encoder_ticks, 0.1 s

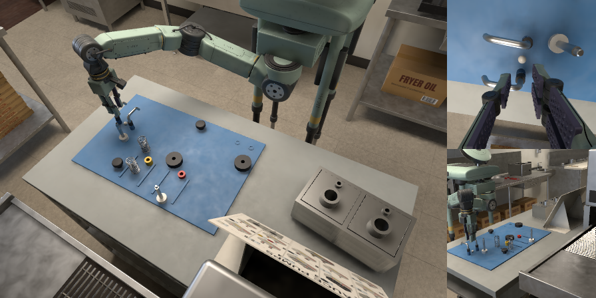R joints 87 106 -78 65 -80 107 -120, 590 -484 1007, 0 0 -100, 98 19 0, 28. Torso joints 614. Base. Camera 1031 275 1774, -49 -33 -81, -50 86 -5
3039,3253,1164,2791,1135,3271,685,28,614,0,0,2048

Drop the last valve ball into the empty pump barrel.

3055,3251,1122,2827,1157,3226,703,27,615,0,0,2048
